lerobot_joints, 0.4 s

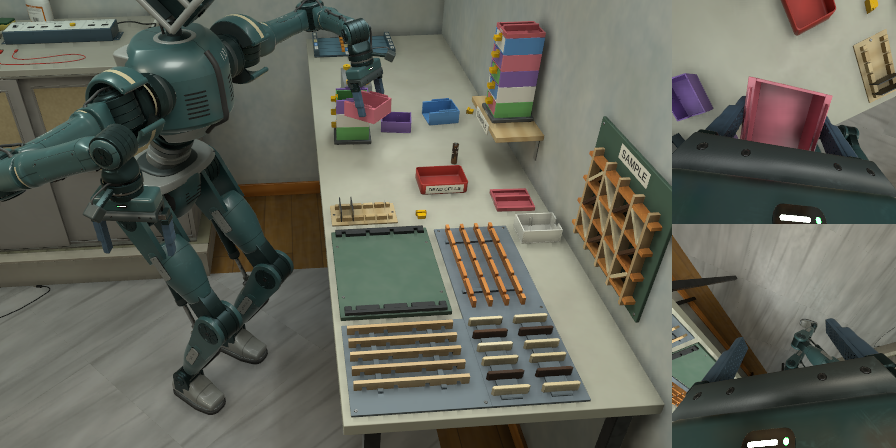R joints 108 90 -86 104 -85 111 -101, 343 -488 246, 0 0 -100, -90 -43 -1, 110. L joints 82 89 -73 127 87 -84 33, 376 368 180, 27 -2 -96, -8 -100 0, 91. Torso joints 362. Base. Camera 1127 -1093 960, -42 69 -59, 86 51 -1
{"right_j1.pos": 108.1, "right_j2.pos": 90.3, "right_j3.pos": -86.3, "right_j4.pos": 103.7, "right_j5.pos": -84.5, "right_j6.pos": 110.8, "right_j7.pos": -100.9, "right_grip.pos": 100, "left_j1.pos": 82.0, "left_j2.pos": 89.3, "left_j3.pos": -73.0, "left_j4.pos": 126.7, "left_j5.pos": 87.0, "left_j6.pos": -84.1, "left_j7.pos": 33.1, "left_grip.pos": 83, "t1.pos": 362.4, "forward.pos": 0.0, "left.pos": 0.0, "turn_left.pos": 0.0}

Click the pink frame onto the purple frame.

{"right_j1.pos": 107.9, "right_j2.pos": 90.5, "right_j3.pos": -86.5, "right_j4.pos": 103.9, "right_j5.pos": -84.6, "right_j6.pos": 110.5, "right_j7.pos": -100.9, "right_grip.pos": 100, "left_j1.pos": 87.4, "left_j2.pos": 107.3, "left_j3.pos": -71.4, "left_j4.pos": 131.0, "left_j5.pos": 90.7, "left_j6.pos": -90.3, "left_j7.pos": 43.4, "left_grip.pos": 78, "t1.pos": 364.5, "forward.pos": 0.0, "left.pos": 0.1, "turn_left.pos": 0.0}
